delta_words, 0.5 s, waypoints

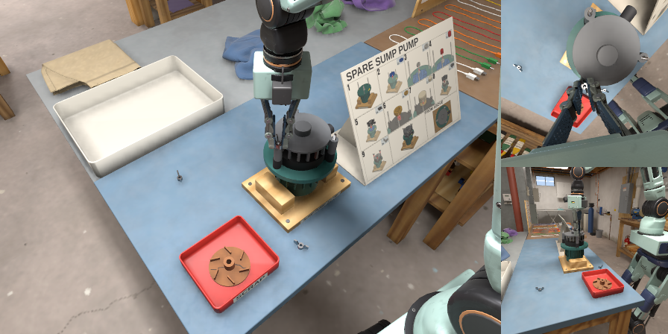R 44 502 502, 0 100 0, 100 0 -4, 13. Base. Camera 724, -2 76 65, 100 3 0

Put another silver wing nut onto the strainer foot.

R up 2 open 15
